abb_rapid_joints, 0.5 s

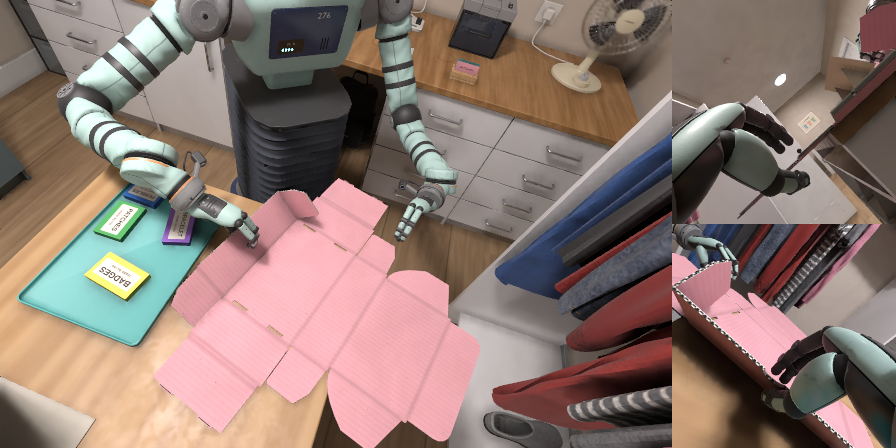R joints 27 64 -6 107 100 -56 1, 550 -284 882, 23 30 -93, 75 55 36, 16, tips 13 24 104, 19 52 105, 4 52 105. L joints 39 14 -9 80 112 -46 -63, 627 29 846, 46 -71 -54, -30 45 -84, 32, tips 12 -17 105, 18 -62 106, 4 -62 106. Torso joints 171. Base. Camera 910 -350 1439, -48 35 -80, 41 90 14
T_ROB_R: MoveAbsJ [26.6,63.7,-6.0,106.9,100.5,-56.3,0.9], vmax, fine, tool0;
T_ROB_R: g_MoveTo 16.2;
T_ROB_R: Set_thumb [13.2,23.6,103.7];
T_ROB_R: Set_index [18.6,52.5,104.5];
T_ROB_R: Set_middle [4.4,52.3,104.7];
T_ROB_L: MoveAbsJ [39.4,14.2,-8.9,79.6,111.7,-45.9,-63.3], vmax, fine, tool0;
T_ROB_L: g_MoveTo 32.4;
T_ROB_L: Set_thumb [12.3,-17.2,104.8];
T_ROB_L: Set_index [17.9,-62.1,105.7];
T_ROB_L: Set_middle [3.6,-62.3,105.6];
Set_torso [171.2];
Set_base [0.0,0.0,0.0];

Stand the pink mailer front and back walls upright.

T_ROB_R: MoveAbsJ [48.2,70.9,-18.2,104.0,98.9,-68.9,25.2], vmax, fine, tool0;
T_ROB_R: g_MoveTo 50.2;
T_ROB_R: Set_thumb [12.5,5.2,104.5];
T_ROB_R: Set_index [17.7,72.0,105.4];
T_ROB_R: Set_middle [3.6,71.8,105.3];
T_ROB_L: MoveAbsJ [39.4,14.1,-9.0,79.6,111.2,-45.7,-63.2], vmax, fine, tool0;
T_ROB_L: g_MoveTo 33.4;
T_ROB_L: Set_thumb [12.4,-16.8,104.8];
T_ROB_L: Set_index [17.9,-62.2,105.7];
Set_base [0.0,-0.1,0.0];
